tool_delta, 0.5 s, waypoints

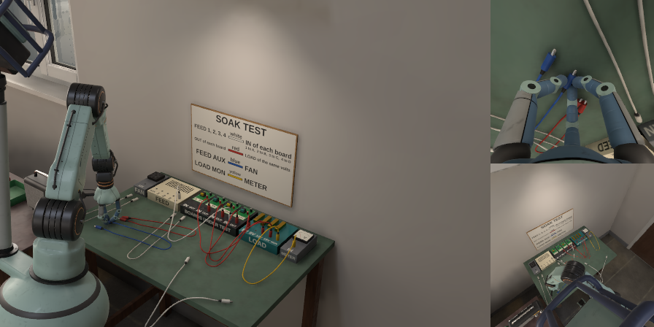R -494 1113 1701, -1 100 1, 33 0 94, 9, tips 0 -18 147, 9 4 146, -8 5 148. Base. Camera 1131, 1 45 89, 100 -3 0

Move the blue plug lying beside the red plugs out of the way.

R500500499500500500507t500496499i503502500m498501500 B500500500
